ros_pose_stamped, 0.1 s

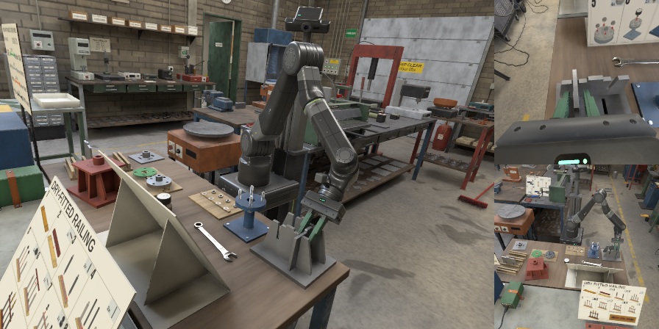R 315 493 97, 69 5 -72, 8 -100 0, 25. Base. Camera 911 882 548, -63 -69 -35, -76 65 9
pose: {position: {x: 0.3150, y: 0.4932, z: 0.0969}, orientation: {x: -0.928, y: -0.035, z: -0.371, w: 0.014}}
gripper: {position: 0.0249}
base: {forward: 0.0000, left: 0.0000, turn_left: 0.000}

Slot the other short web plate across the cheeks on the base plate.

pose: {position: {x: 0.3154, y: 0.4928, z: 0.1187}, orientation: {x: -0.928, y: -0.035, z: -0.371, w: 0.015}}
